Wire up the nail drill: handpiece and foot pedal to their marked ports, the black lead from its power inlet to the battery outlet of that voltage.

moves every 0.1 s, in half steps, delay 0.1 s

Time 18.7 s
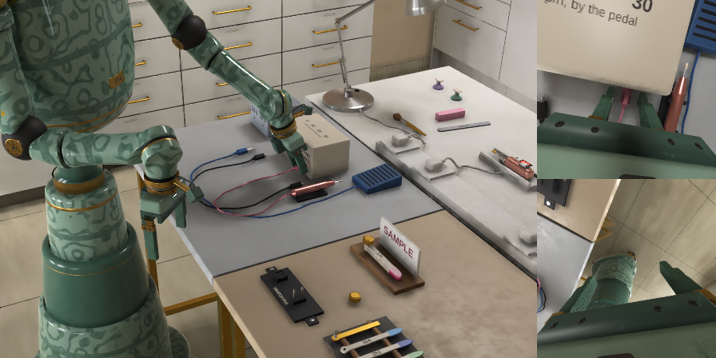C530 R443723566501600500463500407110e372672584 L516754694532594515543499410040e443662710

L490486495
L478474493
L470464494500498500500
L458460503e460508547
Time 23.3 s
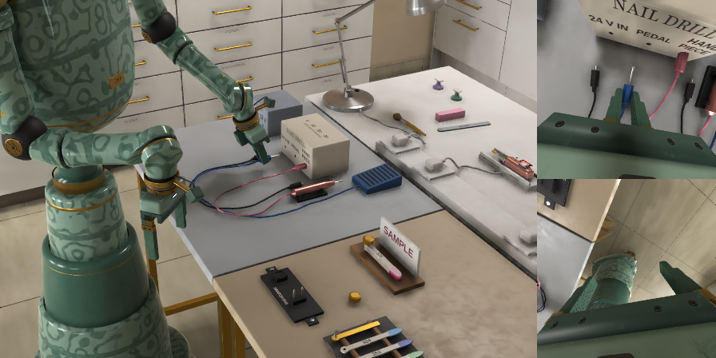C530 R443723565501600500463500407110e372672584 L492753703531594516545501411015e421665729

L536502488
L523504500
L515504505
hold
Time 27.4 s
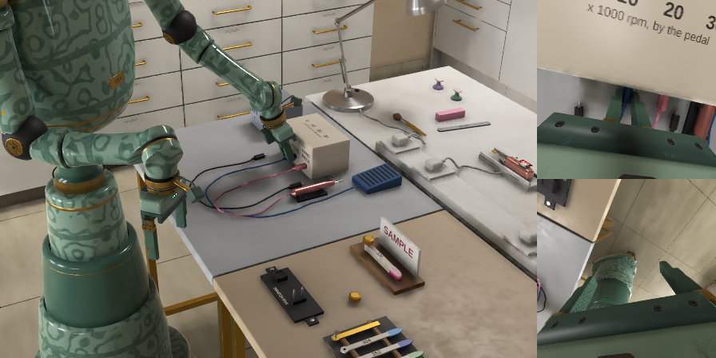C530 R443723566501600500463500407110e372672584 L509754708531594515544501410015e436663722

L500500500502500499525
L503500501
hold
hold
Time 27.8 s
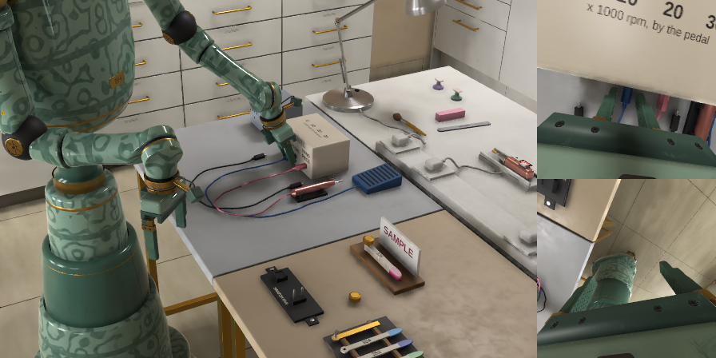C530 R443723566501600500463500407110e372672584 L509754709531594516544501410040e436663722

hold
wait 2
L495492498
L490484495498500501500e491498521
L480474493
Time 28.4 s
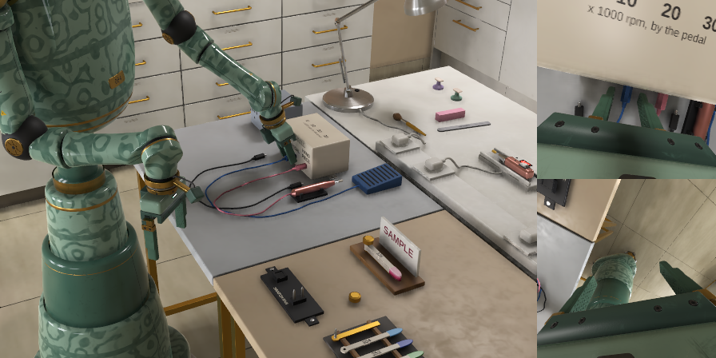C530 R443723566501600500463500407110e372672584 L508753708531594516544501410040e435663722

L470466490499496503500
L463462497497494503500
L453468505498494505500
L444484521496492506500
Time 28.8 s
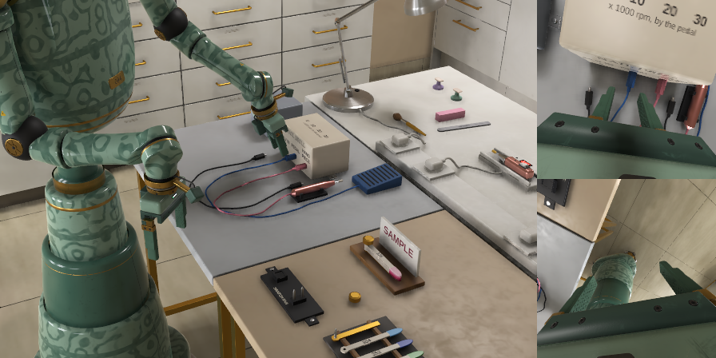C530 R443723566501600500463500407110e372672584 L501746707529595515546500411040e429663729

L440504533496490506500
L442518539496490506500
L451524540495492504500
L463520531497496503500
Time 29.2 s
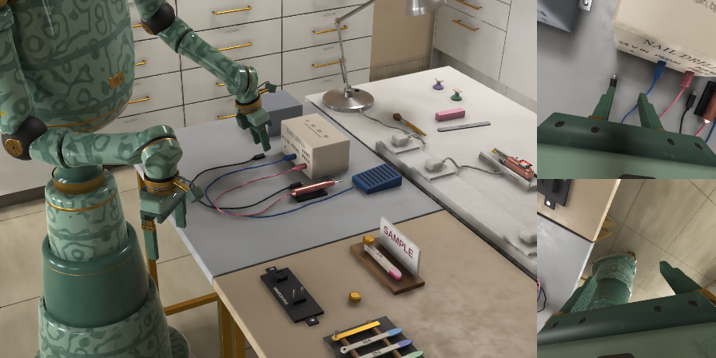C530 R443723566501600500463500407110e372672584 L489747714524596514552499415040e420661737

L478510521499498503500
L490504508
L494502502
hold
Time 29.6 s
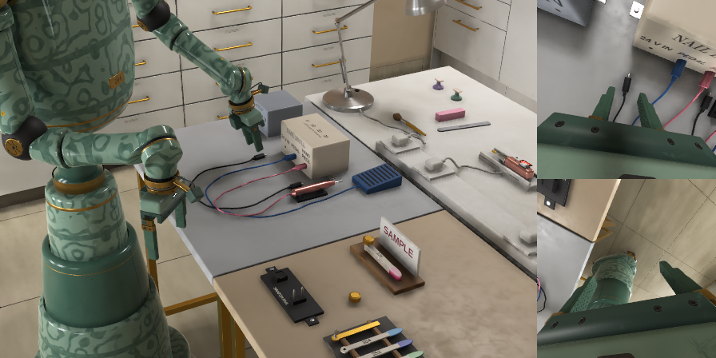C530 R443723566501600500463500407110e372672584 L484749718523597513553499415040e417660740

hold
L505506502
L508514503
L508522503502500499500
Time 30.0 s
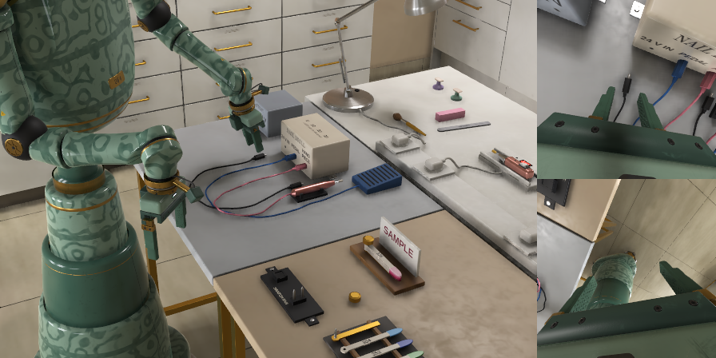C530 R443723566501600500463500407110e372672584 L485751718522597513553499415040e417660740

L510530505
L508532503
L503528501
L501518502
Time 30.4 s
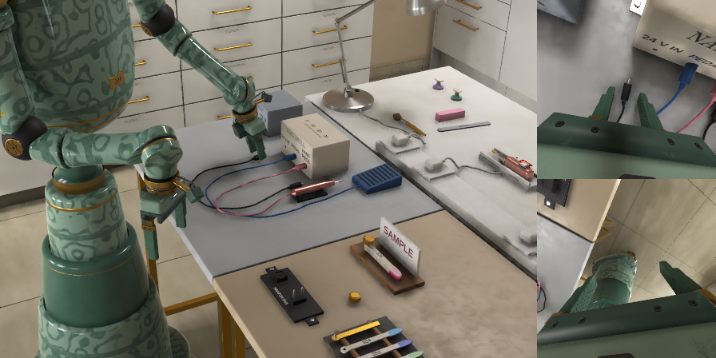C530 R443723566501600500463500407110e372672584 L487757719523596514553500415040e420662736

L500510500
hold
hold
L500500500501500502460
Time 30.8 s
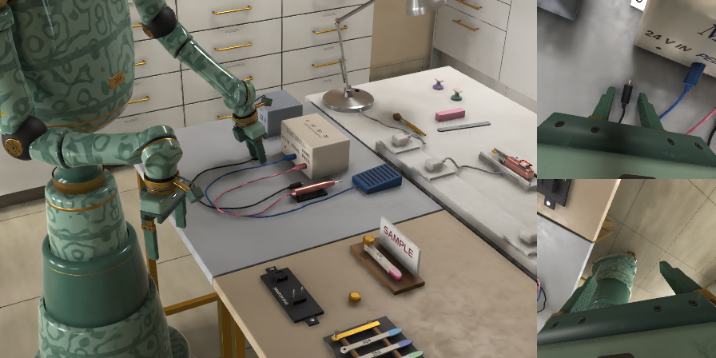C530 R443723566501600500463500407110e372672584 L487759719523596514553500415040e421663734

hold
L500500500500500500500
hold
hold
hold
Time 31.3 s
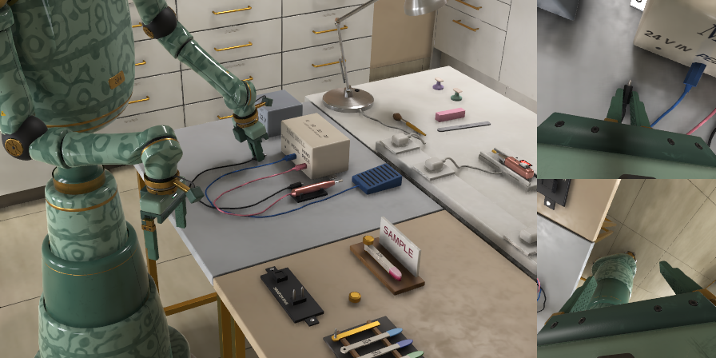C530 R443723566501600500463500407110e372672584 L487759719522596514553500415013e421663733

L500492500
L504484499500502500500e504492511
L518480496500506500500
L530480495500510500500
